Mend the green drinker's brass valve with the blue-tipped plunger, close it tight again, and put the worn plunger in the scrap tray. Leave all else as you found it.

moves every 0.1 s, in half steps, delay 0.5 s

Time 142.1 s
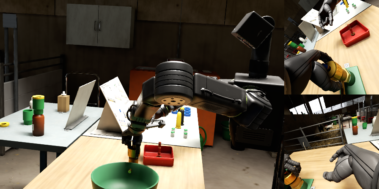C511 R509594579472557423406500534019t513517605i513562606m505537562r491534555l482533550e594559659 L503606533501600499542498409053t512494604i520429605m505428605r492467555l482467550e526529447

L502498502498374502500e477422655
L500498500496374501500e498406666
L500498498496374501500e518410665
L502496498496372501500e533424653
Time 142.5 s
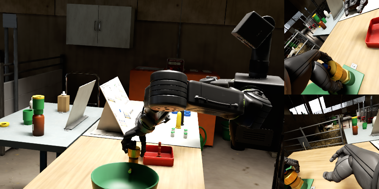C511 R509594579472557423406500534019t513517605i513562606m505537562r491534555l482533550e594559659 L503606534501600500591499459053t512494604i520429605m505428605r492467555l482467550e520533456

L502496498498372502500e531452627
L502496498498372500500e528474605
L500496500500384500500t500494500i500504500m500504500e521490582
L500496502500410500500i500505500m500505500
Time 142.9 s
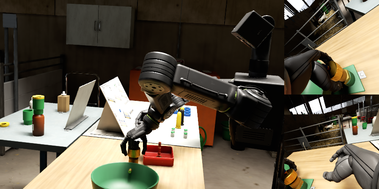C511 R509594579472557423406500534019t513517605i513562606m505537562r491534555l482533550e594559659 L503606534501600501594499535053t512494604i520429605m505428605r492467555l482467550e518518483

L502498502500442500500t500494500i500505500m500505500
L502498498t500495500i500505500m500505500
Li500500499m500505500
Li500502500m500501500
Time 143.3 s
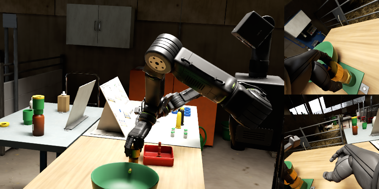C511 R509594579472557423406500534019t513517605i513562606m505537562r491534555l482533550e594559659 L503606534500600500541500591052t512493604i520429605m505428605r492467555l482467550e523511502

L502500498500506500500t502482497i499509499m500507498r500499499l500500499
L502500498500522500500t503468491i498516497m500514495r500500497l500500498
L502500498500546500500t504462487i498519496m500518494e510484501
L502498498500578500500r500500498l501500498
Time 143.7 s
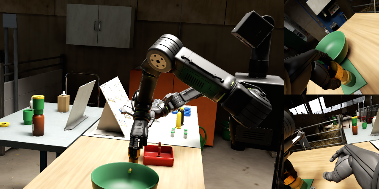C511 R509594579472557423406500534019t513517605i513562606m505537562r491534555l482533550e594559659 L503606534500600500509500600042t512488604i520433605m505434605r492467555l482467550e523513505

L502498498500604500500t504463486i499521495m500519494r500500498l501500498
L502500498500620500500r500500498e494488440
L502500498500624500500i498521495r500500498l500500498e484500415
L502498498500624500500e480512396
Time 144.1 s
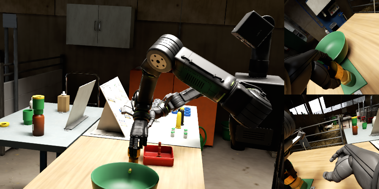C511 R509594579472557423406500534019t513517605i513562606m505537562r491534555l482533550e594559659 L503606534500600500513500599039t512486604i520434605m505435605r492466554l482467549e523512505

L502500500502624500500t504463486r500500498l500500498e476534370
L502500500502624500500e474566340
L502498500502624500500e484592323
L502498500502624502500e503604326
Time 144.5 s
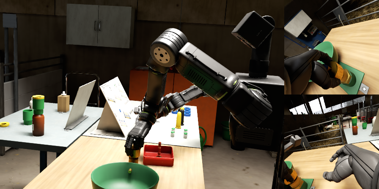C511 R509594579472557423406500534019t513517605i513562606m505537562r491534555l482533550e594559659 L503606534500600500572500569038t513485604i521435605m505435605r492467551l483467546e524508496

L502498500502624502500r500499499l500499499e521604344
L504498497502624502500e533592370
L504500497502620502500e531568413
L504498497502612502500e522532451
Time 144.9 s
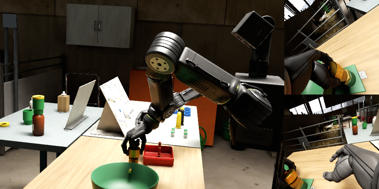C511 R509594579472557423406500534019t513517605i513562606m505537562r491534555l482533550e594559659 L503606534501600499600499498038t512485604i521434605m505435605r492467549l482467544e520517470

L502498500502602500500m500520493r500499499l500499499e506516485
L500498500502598500500e497538492
L500498500502602500500
L502498500502610498500
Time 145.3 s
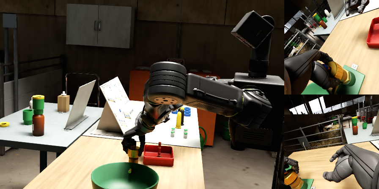C511 R509594579472557423406500534019t513517605i513562606m505537562r491534555l482533550e594559659 L503606534501600499570499429038t512485604i521434605m505435605r492466548l482466543e525533446

L504498499502618498500t505464486r499499500
L504498499502622498500
L504498499502624498500e457518585
L504498499500626500500e457498599
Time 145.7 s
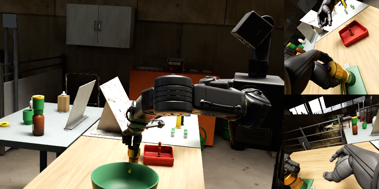C511 R509594579472557423406500534019t513517605i513562606m505537562r491534555l482533550e594559659 L502606534499600498520499402038t512485604i521434605m505435605r492465547l482465543e526536444

L506498499500626500500e461458616
L506498499500614500500t503478495i498512498m500511497e472426623
L506498499500586500500t500497500i500501500m500501500e487410613
L504496497498554500500t500499500i500498500m500498500e499426585
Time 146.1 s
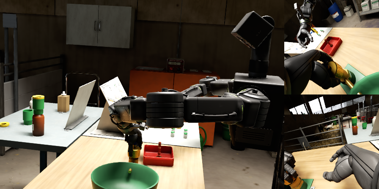C511 R509594579472557423406500534019t513517605i513562606m505537562r491534555l482533550e594559659 L502606534499600500444499417038t512485604i521434605m505435605r491464547l482465542e519547453

L501496496498526502500t499499499i500497500m500497500
Lt499499499i500497500m500497500
Lt499500500i500497500m500497500
Lt500507500i500493500m500493500r500501502l500501501
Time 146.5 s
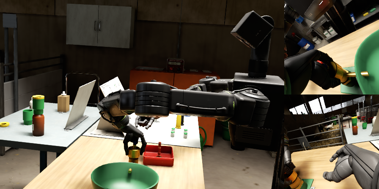C511 R509594579472557423406500534019t513517605i513562606m505537562r491534555l482533550e594559659 L503606534500600501403500477039t513487604i520435605m504436605r491464547l482465542e514536473

Li500495500m501495500r500501503l500502504
Lt500504500i500498500m501498500r501502504l500501503
L502502500500490500500t500499500i500501500r500501505l500500504
L502506498500476500500l501501503
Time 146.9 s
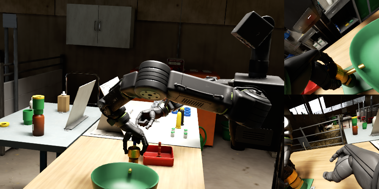C511 R509594579472557423406500534019t513517605i513562606m505537562r491534555l482533550e594559659 L503606534500600500400500494044t513489604i520432605m504433605r491464547l482465542e514531478

L502506498500444500500r500500503l501501503e501522451
L502504498500410500500l501501502e510542408
L501502496500382500500r500500502e522554378
L501498496502370500500r500500501l500500501e534542376
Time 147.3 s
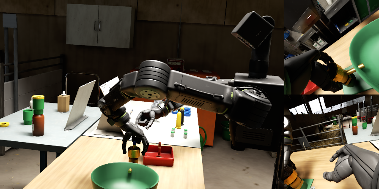C511 R509594579472557423406500534019t513517605i513562606m505537562r491534555l482533550e594559659 L503606534500600500400500494055t512495604i520427605m505428605r492466551l481466546e514531478

L500496498502366500500
L500496500502366500500
L502498500502380500500
L504496501504402501500
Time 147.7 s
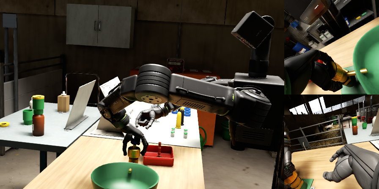C511 R509594579472557423406500534019t513517605i513562606m505537562r491534555l482533550e594559659 L503607534499600499410499456053t513493604i520428605m505428605r492466555l482468549e516536465

L504496501504418501500e517434504
L504496501502426500500e511436519
L506498501502428498500e506474503
L506498501502428498500e502528482
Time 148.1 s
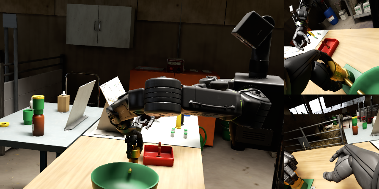C511 R509594579472557423406500534019t513517605i513562606m505537562r491534555l482533550e594559659 L502607533500600498471498404053t513493604i520428605m505428605r492466555l482468550e523535449

L502498500502426500500e498568468
L498498498500414502500
L496498499500394502500
L498496500500378502500
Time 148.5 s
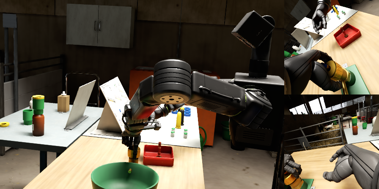C511 R509594579472557423406500534019t513517605i513562606m505537562r491534555l482533550e594559659 L502607534499600499518499402053t513493604i520428605m505428605r492466555l482468550e525526450

L501496504500370502500e455492597
L503498504500368502500e458446635
L502500502498366502500e472410663
L500498498496366503500e494398674
